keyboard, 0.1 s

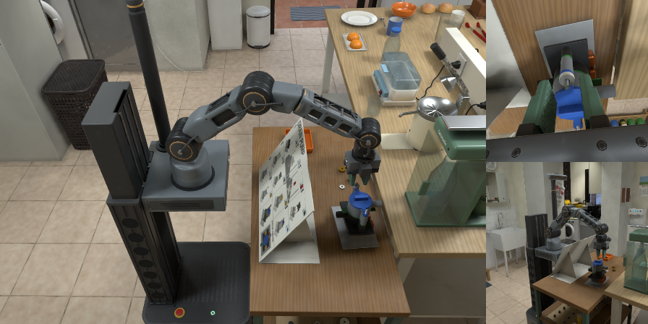R 333 906 862, 1 100 0, 100 -1 5, 30. Base. Camera 1964, -3 69 73, 100 4 0

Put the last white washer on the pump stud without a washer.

> r4 w6
